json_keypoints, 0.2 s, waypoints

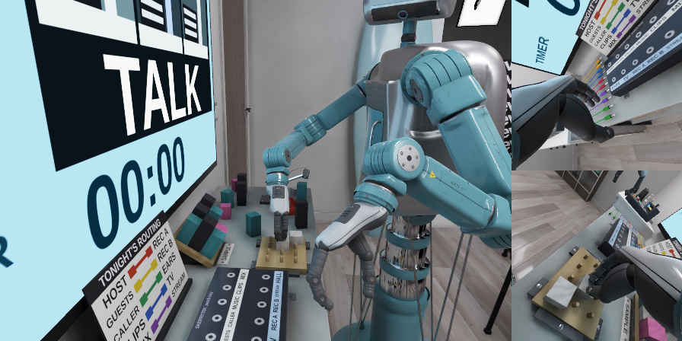R 382 143 59, -3 -3 -100, -1 100 -2, 6, tips 15 35 124, 21 55 124, 4 56 124. L 265 541 164, -14 32 -94, -92 -40 0, 58, tips 15 -10 124, 21 -83 125, 4 -84 125. Base. Camera 344 987 482, 13 -95 -27, -99 -13 -1
{"right": {"points": [385.2, 146.3, 179.4, 382.1, 130.5, 59.8, 381.9, 156.0, 59.1], "thumb": [15.3, 35.3, 123.6], "index": [20.8, 55.4, 124.5], "middle": [4.1, 56.5, 124.4]}, "left": {"points": [282.2, 503.1, 277.0, 229.6, 525.3, 164.5, 301.2, 556.5, 164.3], "thumb": [15.3, -10.4, 124.4], "index": [21.1, -83.5, 125.2], "middle": [4.2, -83.7, 125.3]}, "base": [0.0, 0.0, 0.000]}

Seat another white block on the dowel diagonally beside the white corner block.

{"right": {"points": [385.2, 147.4, 202.4, 382.7, 113.5, 83.2, 382.4, 175.0, 81.7], "thumb": [15.3, 14.3, 124.6], "index": [20.8, 78.4, 125.5], "middle": [4.1, 75.5, 125.4]}, "left": {"points": [283.1, 503.2, 277.9, 230.4, 525.4, 165.4, 302.0, 556.6, 165.2], "thumb": [15.4, -10.3, 124.4], "index": [21.1, -83.9, 125.6]}, "base": [-0.1, 0.3, 0.000]}
